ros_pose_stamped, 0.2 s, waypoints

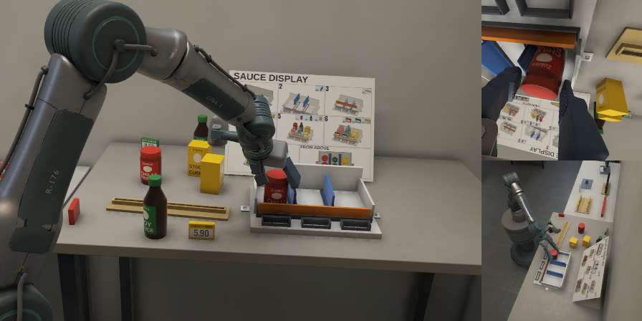R 277 -613 91, 45 -46 -77, 72 70 0, 66. Base. Camera -615 10 581, 78 -49 -38, -51 -86 5
pose: {position: {x: 0.2769, y: -0.6125, z: 0.0915}, orientation: {x: 0.367, y: 0.865, z: -0.131, w: 0.316}}
gripper: {position: 0.0660}
base: {forward: 0.0000, left: 0.0000, turn_left: 0.000}

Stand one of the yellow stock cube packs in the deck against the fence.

pose: {position: {x: 0.2768, y: -0.6129, z: 0.1017}, orientation: {x: 0.367, y: 0.865, z: -0.131, w: 0.316}}
base: {forward: 0.0002, left: -0.0002, turn_left: 0.000}
